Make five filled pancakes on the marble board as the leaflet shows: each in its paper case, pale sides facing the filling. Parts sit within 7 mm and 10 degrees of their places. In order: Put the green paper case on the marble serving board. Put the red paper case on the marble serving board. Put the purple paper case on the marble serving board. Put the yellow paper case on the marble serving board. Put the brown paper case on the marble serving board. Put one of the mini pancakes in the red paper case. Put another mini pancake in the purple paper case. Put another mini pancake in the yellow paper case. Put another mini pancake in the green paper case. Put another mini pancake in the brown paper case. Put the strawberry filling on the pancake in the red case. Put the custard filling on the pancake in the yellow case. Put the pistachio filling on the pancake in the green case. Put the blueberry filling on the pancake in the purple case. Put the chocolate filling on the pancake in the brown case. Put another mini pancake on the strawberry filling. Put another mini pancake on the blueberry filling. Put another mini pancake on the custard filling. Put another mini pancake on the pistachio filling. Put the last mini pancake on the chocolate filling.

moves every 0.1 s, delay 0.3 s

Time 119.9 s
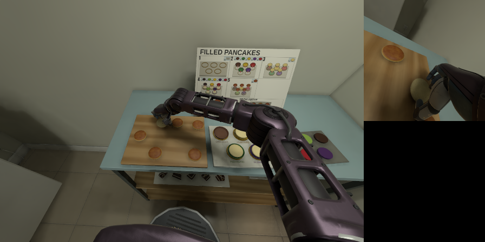C550 R479621348499600500419500558032t512509591i513570591m505537562r492534556l482533549e554567301

hold
Rt501500500i500500501
hold
hold
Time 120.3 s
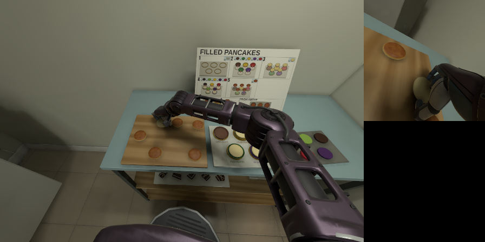C550 R478624348499600500419500558032t512509591i513570591m505537562r492534556l482533549e554568301

Rt500503500i500497499
Rt500505500i501494499m500500498r500500498l501500499
Rm500500497l501500498
Ri501495499r500500497
Rt500505499m500500497l500500498
Rr500500498l500500498
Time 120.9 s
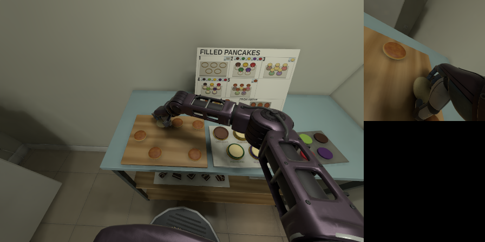C550 R478624348499600500419500558031t513509591i513569591m505537562r492534555l482533549e554568301

Rm500500497r500500498
Rt500505499i500494499r500500498l500501498
R499499500
R499498500
R500496500m500500499r500501499
